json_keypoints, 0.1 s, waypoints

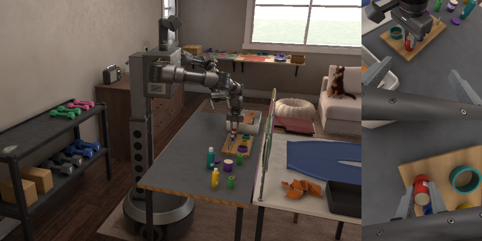R 538 -1 66, 0 0 -100, 99 -14 0, 26. L 434 113 179, 32 -71 -63, -91 -41 0, 107. Base. Camera 524 -2008 906, -16 92 -36, 98 18 1
{"right": {"points": [537.4, -1.4, 185.9, 514.8, 1.9, 65.9, 560.6, -4.8, 66.0]}, "left": {"points": [395.6, 197.4, 255.2, 375.6, 86.7, 179.2, 491.9, 138.7, 179.6]}, "base": [0.0, 0.0, 0.000]}

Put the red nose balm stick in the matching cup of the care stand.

{"right": {"points": [537.3, -1.7, 185.7, 505.0, 3.3, 65.5, 570.5, -7.0, 65.8]}, "left": {"points": [396.8, 197.6, 255.3, 375.9, 86.9, 179.2, 492.5, 138.5, 179.0]}, "base": [0.1, 0.0, 0.000]}
